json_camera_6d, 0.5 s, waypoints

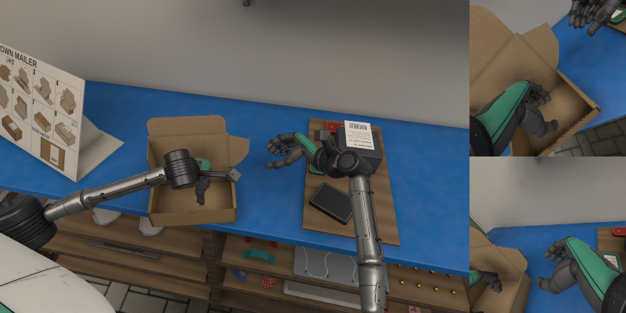R 95 -2 796, -81 32 48, 9 -75 66, 46, tips 15 17 124, 21 77 125, 4 77 125, -13 78 121, -27 80 109. L -81 92 787, -1 71 70, -9 70 -71, 43, tips 15 -18 124, 21 -76 125, 4 -77 125, -13 -79 121, -27 -81 110. Base. Camera 1513, 0 -67 -74
{"right": {"position": [0.095, -0.002, 0.796], "rotation": [-0.575, -0.578, -0.579, 0.093, -0.749, 0.656], "gripper": 0.046, "thumb": [0.015, 0.017, 0.124], "index": [0.021, 0.077, 0.125], "middle": [0.004, 0.077, 0.125], "ring": [-0.013, 0.078, 0.121], "little": [-0.027, 0.080, 0.109]}, "left": {"position": [-0.081, 0.092, 0.787], "rotation": [0.996, 0.068, -0.056, -0.088, 0.698, -0.711], "gripper": 0.043, "thumb": [0.015, -0.018, 0.124], "index": [0.021, -0.076, 0.125], "middle": [0.004, -0.077, 0.125], "ring": [-0.013, -0.079, 0.121], "little": [-0.027, -0.081, 0.110]}, "base": [0.000, 0.000, 0.000]}

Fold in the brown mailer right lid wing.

{"right": {"position": [0.029, -0.050, 0.839], "rotation": [-0.578, -0.515, -0.634, -0.062, -0.746, 0.663], "gripper": 0.045, "thumb": [0.015, 0.017, 0.125], "index": [0.021, 0.077, 0.126], "middle": [0.004, 0.077, 0.125], "ring": [-0.013, 0.078, 0.121], "little": [-0.027, 0.080, 0.109]}, "left": {"position": [-0.097, 0.120, 0.833], "rotation": [0.997, -0.057, 0.049, 0.075, 0.726, -0.684], "gripper": 0.050, "thumb": [0.015, -0.014, 0.124], "index": [0.021, -0.079, 0.125], "middle": [0.004, -0.079, 0.125], "ring": [-0.013, -0.080, 0.121], "little": [-0.027, -0.082, 0.110]}, "base": [0.000, 0.000, 0.000]}
